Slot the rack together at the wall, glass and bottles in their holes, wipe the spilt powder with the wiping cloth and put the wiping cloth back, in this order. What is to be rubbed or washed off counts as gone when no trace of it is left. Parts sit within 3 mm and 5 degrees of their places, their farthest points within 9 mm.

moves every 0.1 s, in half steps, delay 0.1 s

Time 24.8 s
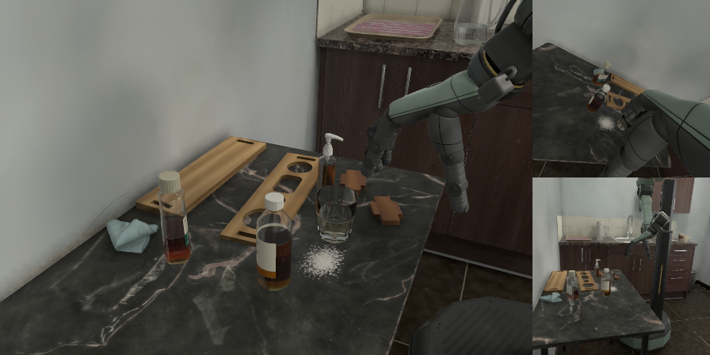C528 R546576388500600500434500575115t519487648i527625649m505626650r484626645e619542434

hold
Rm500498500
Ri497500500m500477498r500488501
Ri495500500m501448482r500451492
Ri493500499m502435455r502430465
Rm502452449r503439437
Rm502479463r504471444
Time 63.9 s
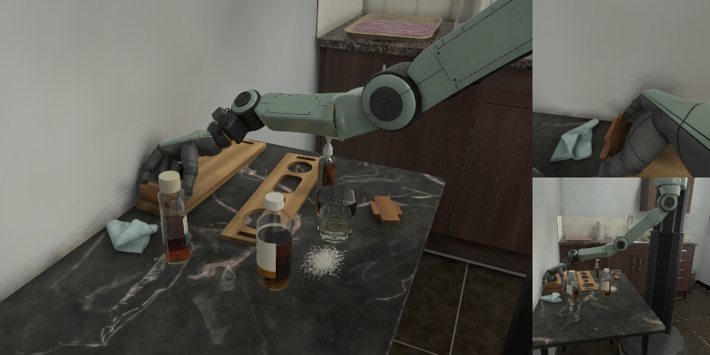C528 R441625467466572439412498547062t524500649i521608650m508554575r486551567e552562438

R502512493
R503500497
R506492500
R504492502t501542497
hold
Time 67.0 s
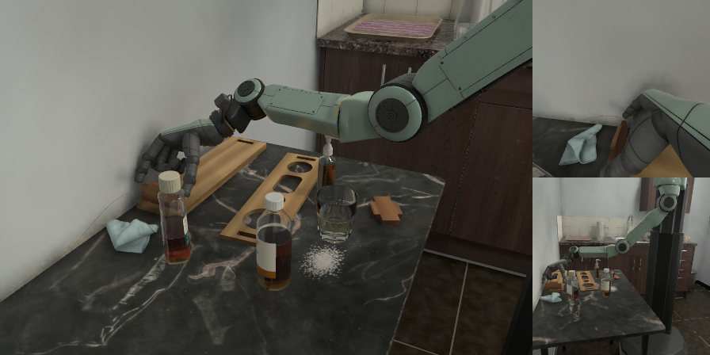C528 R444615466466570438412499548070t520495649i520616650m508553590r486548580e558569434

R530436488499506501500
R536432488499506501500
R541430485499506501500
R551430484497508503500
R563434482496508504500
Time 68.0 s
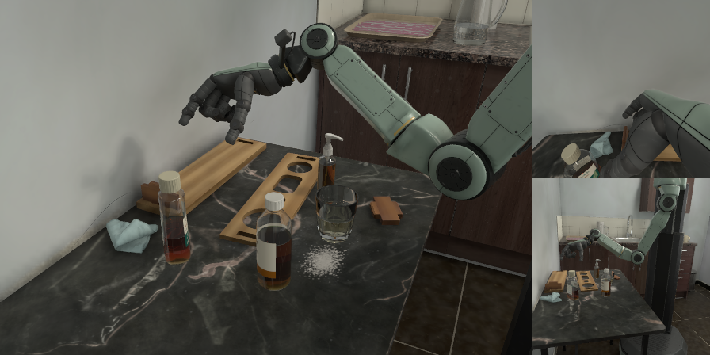C528 R478581456448566446425495566070t519495649i520616650m508553590r486548580e585589415

R603494471493516504500
R604504473496518504500
R602514474496518504500
R602522474494518503500
R602528477494520500500
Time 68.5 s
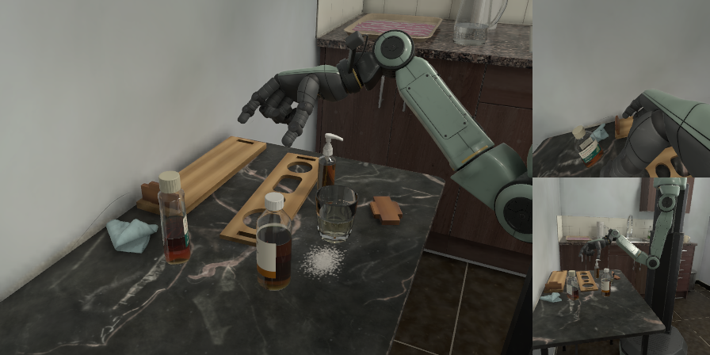C528 R503582450437562453437495577070t519495649i520616650m508553590r486548580e607594393

R600534480496522501500
R598540484497522500500
R596544488496522498500
R595548492497522497500
R593554499499522496500
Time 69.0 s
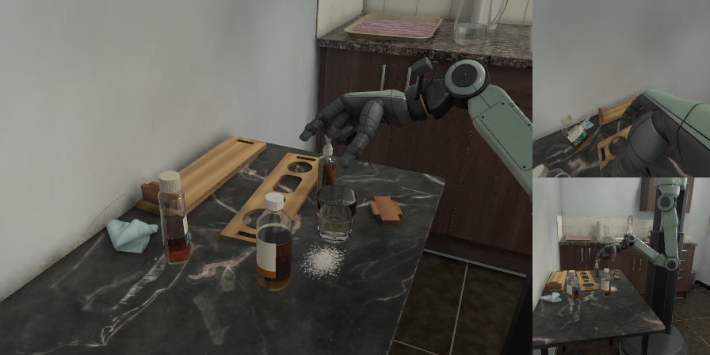C528 R530591445428560465455498589070t519495649i520616650m508553590r486548580e620590363

R589556506499524493500
R585560513499524490500
R580564523500524489500
R573568536502526484500
R563570543503528483500
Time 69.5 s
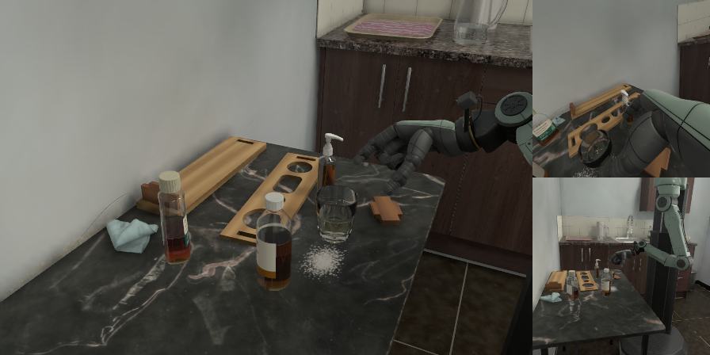C528 R553607450427566482476500597070t519495649i520616650m508553590r486548580e612584346

R547568546503528483500
R533564540502526484500
R516550526502522490500
R507536510502516493500
R503520503502508496500
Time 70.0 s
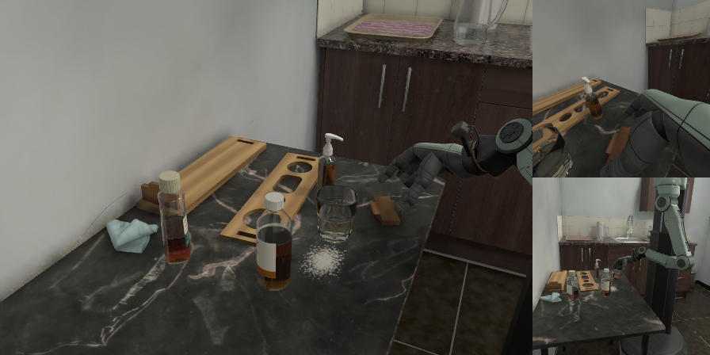C528 R563622460432574499499500600070t519496649i520616650m508553590r486548580e613583344

hold
hold
hold
hold
R497514500
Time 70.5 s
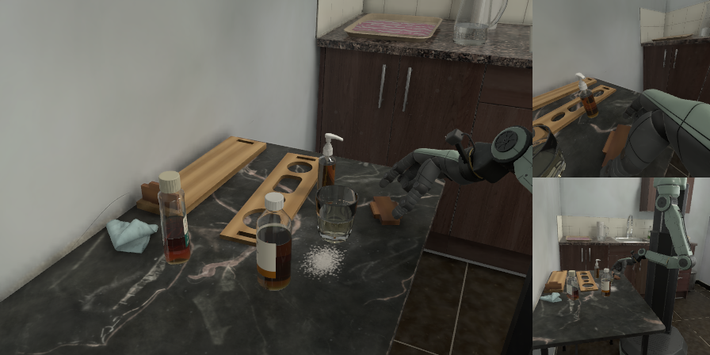C528 R563624460433574501501500600070t519496649i520616650m508553590r486548580e614583344

R494528497500502500500
R496530498
R500524500
R500514500
hold
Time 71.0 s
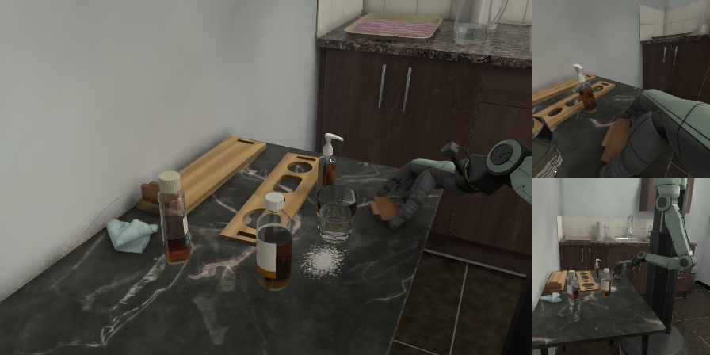C528 R562630460433574501502500600070t519496649i520616650m508553590r486548580e615583344

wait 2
Rt500504500i499496500
Rt500505500i499495500
Rt500505500i500495500
Rt500505500i500495500
Rt500514501i501487501m500500498r500500498
Rt501529500i502472500m500499496r500500496
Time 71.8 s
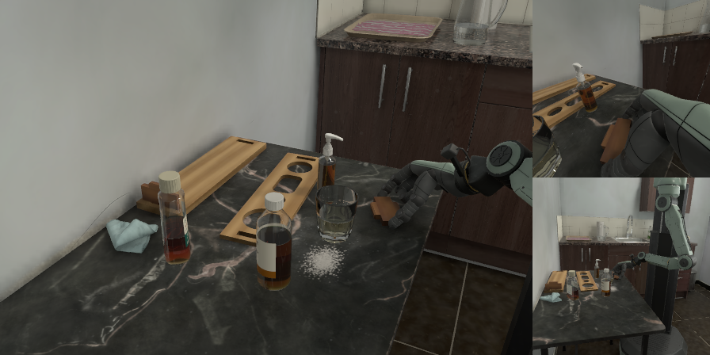C528 R562630460433574501502500600063t519500649i519611650m508553589r486548580e615582344

Rt502541498i503460498
Ri503460497m500500496r500500496
Rt502542496i503459496m500500496r500500497
Ri504459496m500500496r500500497
Rm500500496r500501497
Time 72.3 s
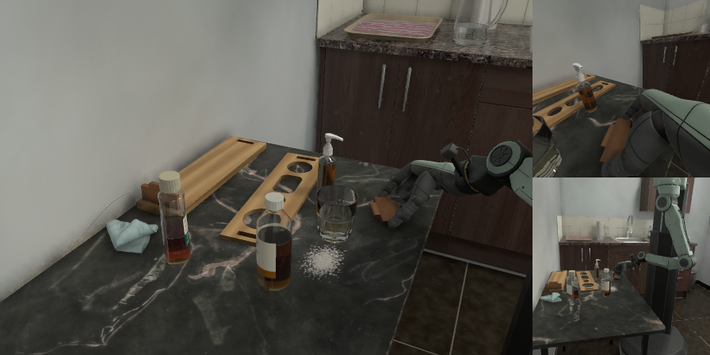C528 R562630460433574501502500600060t520502649i519610650m508552583r486548574e615583344

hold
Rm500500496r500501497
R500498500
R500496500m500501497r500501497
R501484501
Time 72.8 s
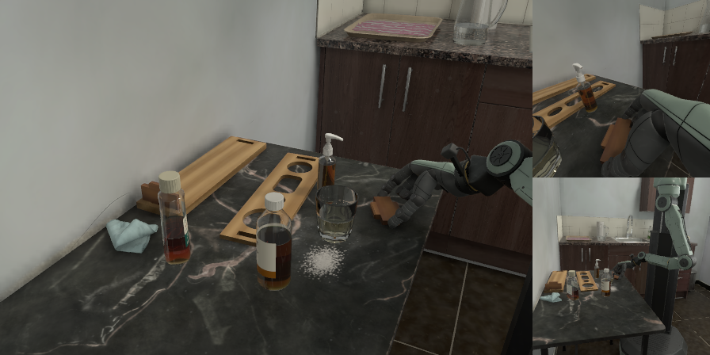C528 R562630460433574501502500600060t520502649i520610650m508552578r486550570e615582344

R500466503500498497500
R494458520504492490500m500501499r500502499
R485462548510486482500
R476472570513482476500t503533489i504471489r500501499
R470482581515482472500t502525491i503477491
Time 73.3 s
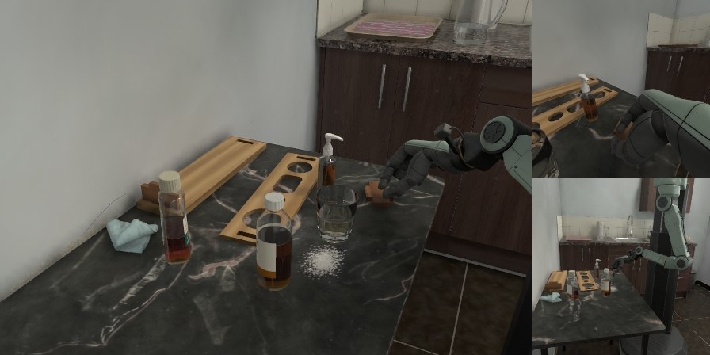C528 R560621469443582501492494599000t522546644i524565645m508554576r486552568e616588355

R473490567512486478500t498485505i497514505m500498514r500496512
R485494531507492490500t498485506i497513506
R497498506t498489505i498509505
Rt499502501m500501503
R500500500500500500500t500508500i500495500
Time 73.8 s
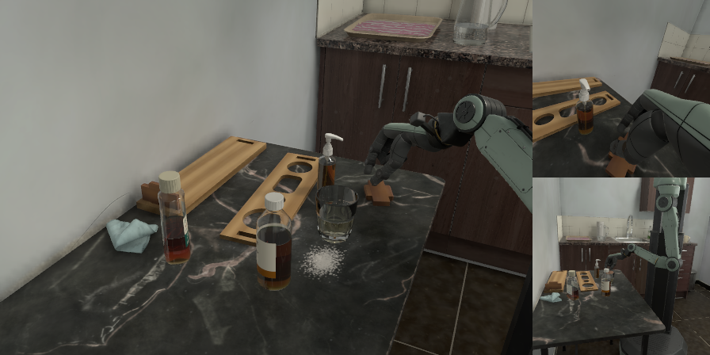C528 R556620478451587502484489598005t519539649i521573650m508552590r486548579e615591366

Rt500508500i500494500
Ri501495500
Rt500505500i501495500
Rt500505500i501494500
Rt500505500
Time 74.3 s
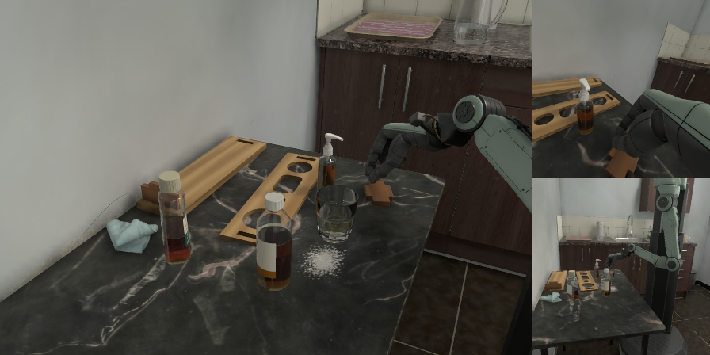C528 R556620478452587502484489598000t520547649i522565651m508552590r486548580e615591367

Rt501512496i502488496m500500499r500501499
Rt501508497i501494498
Rt500483503i498518503
Rt498460504i497541503m500500501r500500501
Rt500446501i497556498
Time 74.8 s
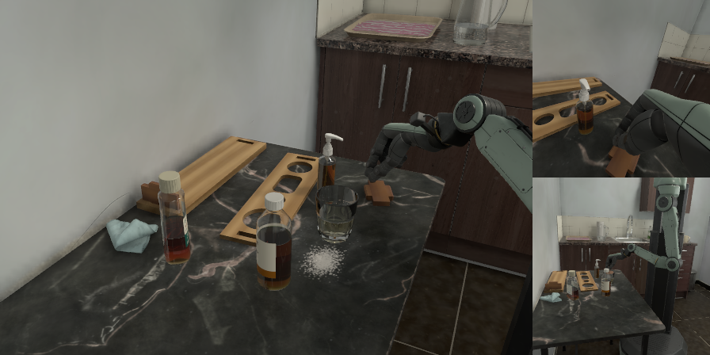C528 R556620478452587502484489598013t519534652i521581654m508552589r486549579e615591367

Rt501461498i499542496
Rt501474495
Rt500486497i500511497
hold
hold
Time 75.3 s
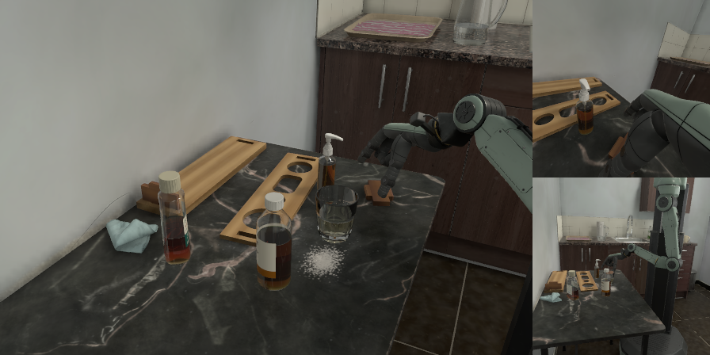C528 R556620478452587502484489598081t519489648i519625648m508552590r486549580e615591366

hold
R506502500497504506500t500507501i500497501
R511506500496510510500t500508501i500495501
R516508499493516515500
R517508500491518520500i500496501
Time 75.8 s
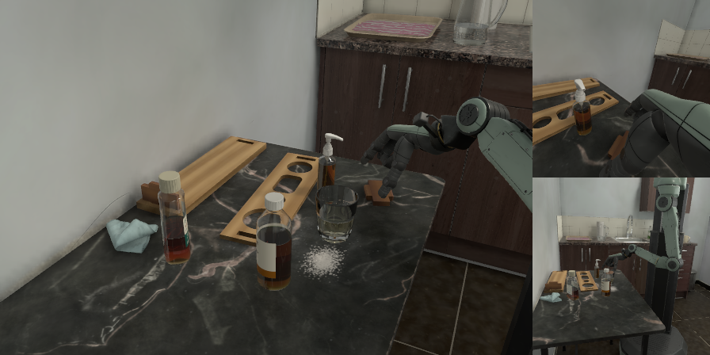C528 R559621478444583503494493600071t519496649i520620650m508552590r486549580e615590364

R520508500490520521500t500502501i500497501
R520510500490520518500t500506501i500493502m500500498r500500499
R517512500491514514500t500501500i500499500m500500499r501500500
R511512500496510510500t500505501i500495501m500500499r500500499
R506508500t500510501i500490502m500500497r500500497
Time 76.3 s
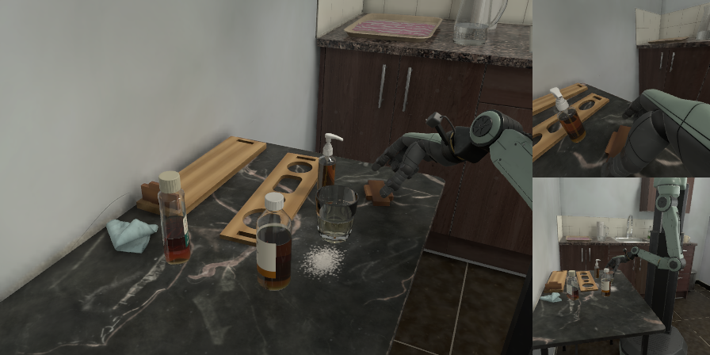C528 R562623478434575505507500600066t519499649i520615651m508552589r487549579e613589360

Rt500515501i500485502m500500496
R500502500500500500500t500511500i500490501r500500496
Rt500504500m500500496r500500497
R500500500t500484498i500514497m500500505r500500504
hold
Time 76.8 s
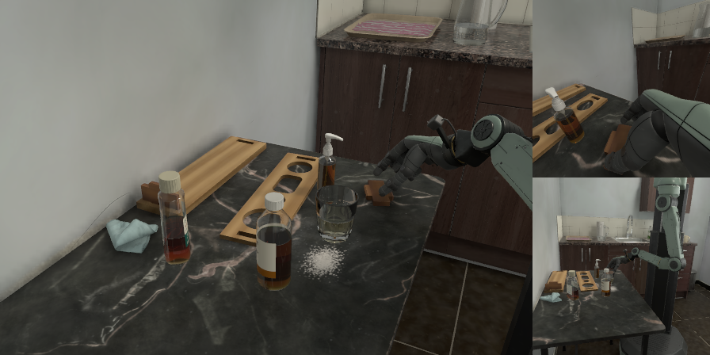C528 R562624478433574506508500600050t519509650i520604652m508552584r486549575e613589359

hold
hold
hold
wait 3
R500516500
R499532499
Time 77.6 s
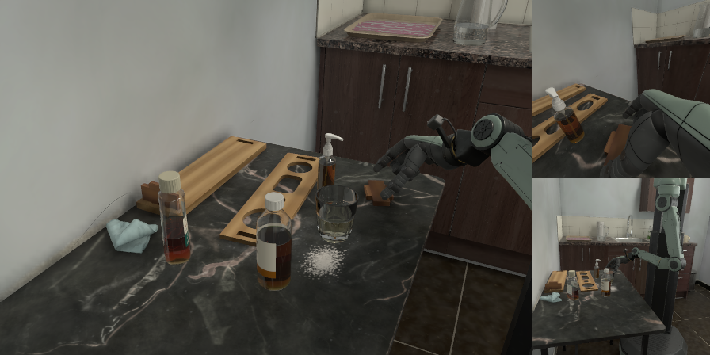C528 R562624478433574506508500600069t519496648i520616650m508553590r486549580e613589359

R499534499
R500526500
R500514500
hold
hold
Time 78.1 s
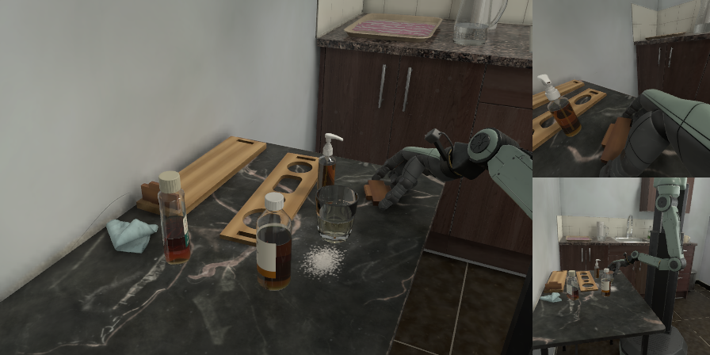C528 R562631478433574505508500600070t520495648i520616650m508553590r486549580e613589359

Rt499505500i500496500
Rt499507500i500494500
hold
Rt499507500i500494500
Rt499510501i500491501m500500499r500500499
Rt500525501i501477501m500500496r500500497
Rt500539498i502462498r500500496
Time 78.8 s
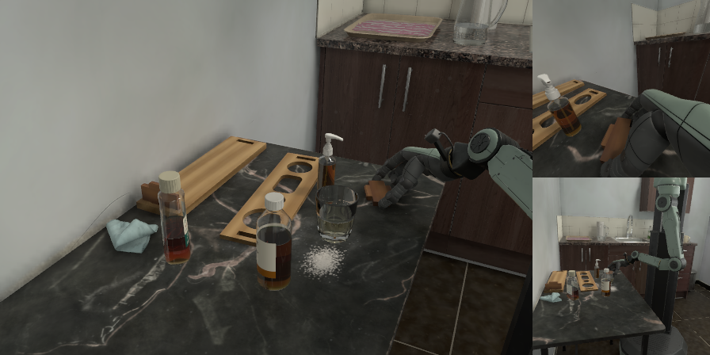C528 R562630478433574505508500600061t521501648i520611650m508553589r486549579e613589359

Rt501542497i503459497m500500496
Rt500542496i503458496m500500496r500500497
Rm500500496r500500497
Rm500500496r500500497
Rm500500496r500501497
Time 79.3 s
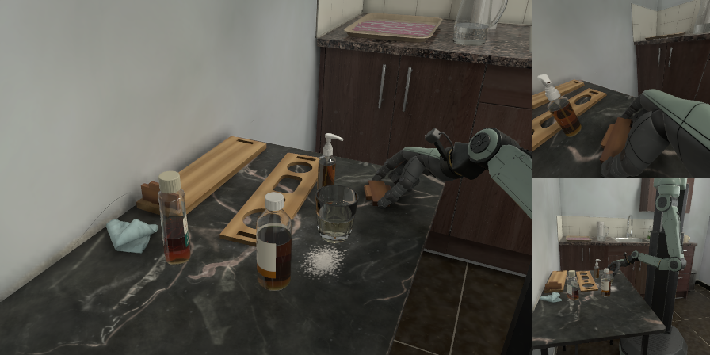C528 R562630478433574506508500600060t521502649i520610650m508553582r486549574e613589359

Rm500500496r500501497
hold
R500498500m500501497r500501497
R499486501499498499500
R497468503499498496500
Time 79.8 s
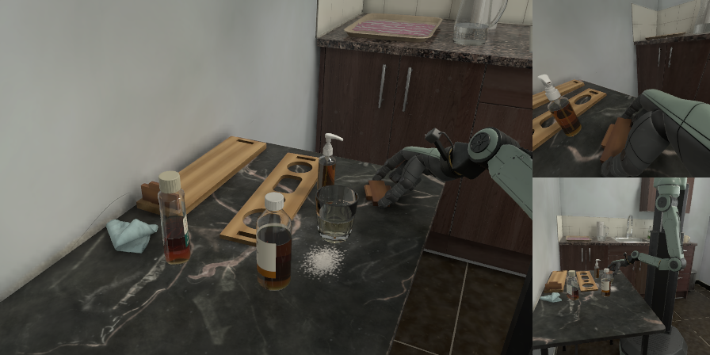C528 R562628478434575505507500600060t520502649i519610650m508554577r486551569e613589360

R490456512502494490500m500501499r500501498
R477456528506486480500
R464462543511482473500
R456472550512480472500
R452478551513480471500
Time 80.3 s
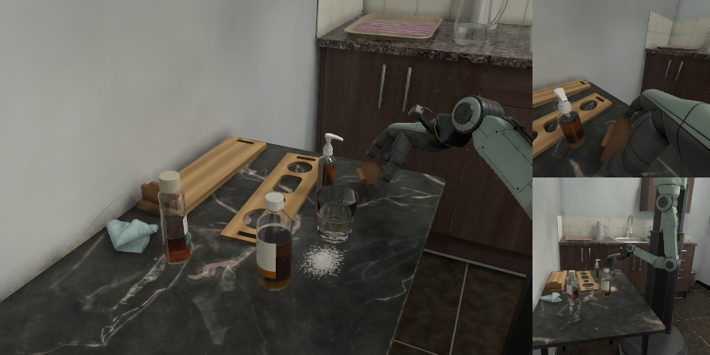C528 R556620486449586503494494600061t520502649i519610650m508555576r486551567e614593374

R448480550515482472500
R446482551515482472500
R445486550516482471500
R442488550516482471500
R441490548516482474500
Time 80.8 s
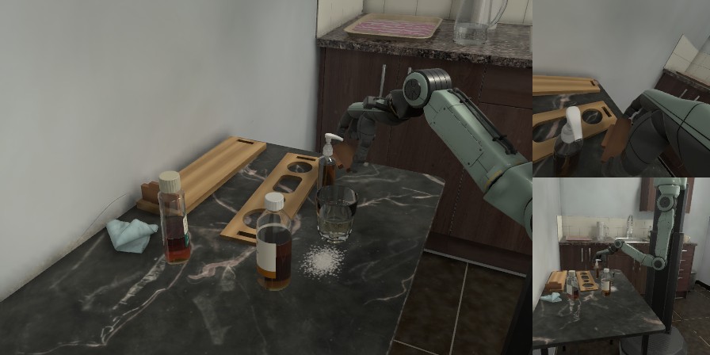C528 R542616501474596509474484595061t520502649i519610650m508555576r486551567e606594396

R441490548516482474500
R440492544515482472500
R437492544515482472500
R437492544516480474500
R435492542516480474500
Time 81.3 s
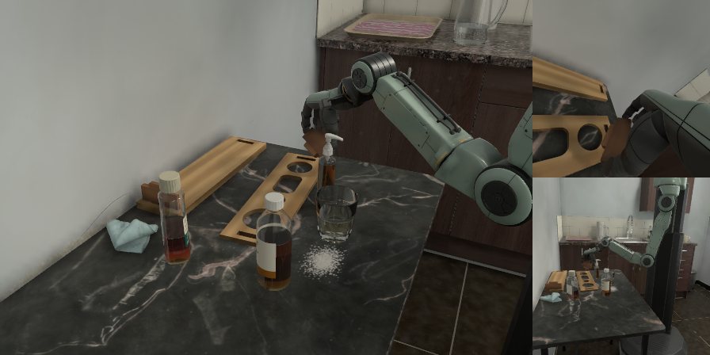C528 R526614514498598520453481586061t520502649i519610650m508555576r486551567e593591413

R434494541515482472500
R434496538515482472500
R434496538515480472500t503542496
R434498538515480472500
R434498538516480474500
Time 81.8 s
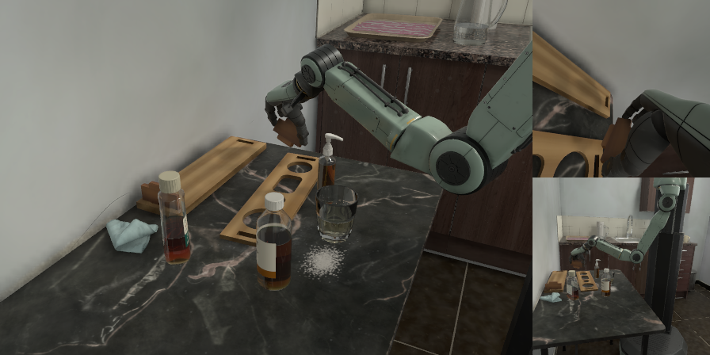C528 R508613526520592535433487573061t520502649i519610650m508555576r486551567e577583425

R433500537516480474500
R435502537515480475500
R435504537515478475500
R438508537518478475500
R444514534519480479500
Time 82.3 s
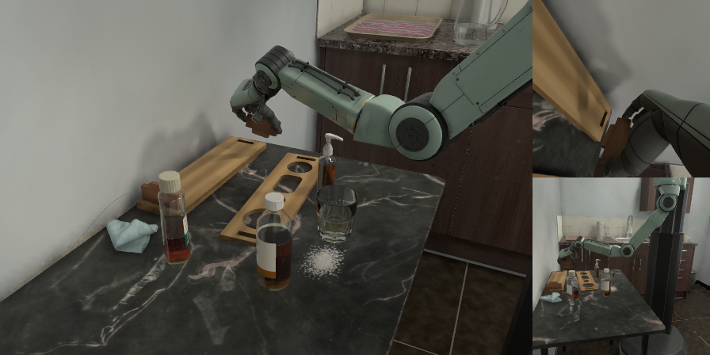C528 R489613538534576554417497556061t520502649i519610650m508555576r486551567e562572435

R453522529519480482500
R467526520516482485500
R484530510510490493500
R497524503504494499500
hold
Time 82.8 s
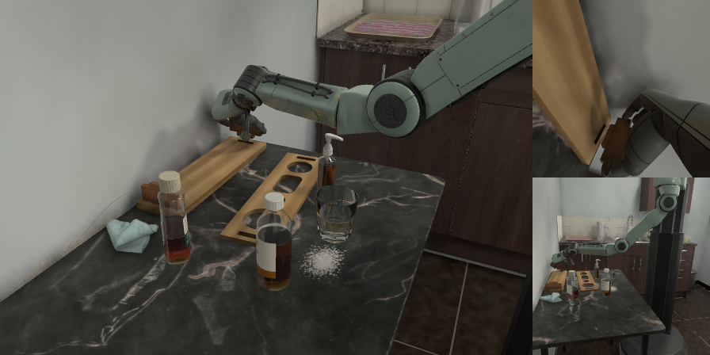C528 R483619542535567565412501547061t520502649i519610650m508555576r486551567e555566438

hold
R500500500
R500502500
hold
R500504500
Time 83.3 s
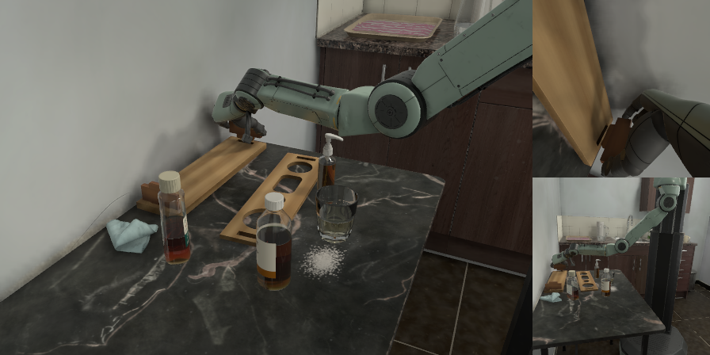C528 R483619542535567565411501546061t520502649i519610650m508555576r486551567e556566438

R499514501501500501500
R499522501
R499524501
R500522503
R504526504
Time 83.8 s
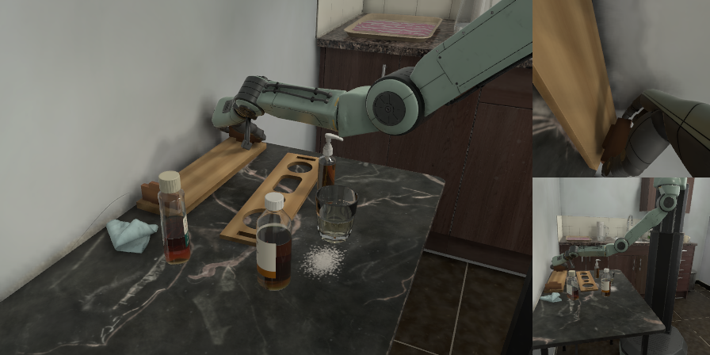C528 R482623543534567566411499546061t519502649i519610650m508555576r486551567e554564439

R507532507
R507538510
R508536512
R511532509t505543496
R510526504
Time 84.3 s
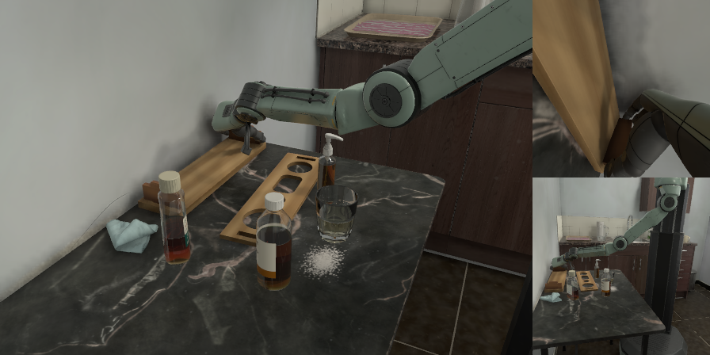C528 R482626544534567567411498546061t515502648i517610649m508555576r486551567e553562440

R508514500
R506504497497500497500
R503494494
R503490492
hold
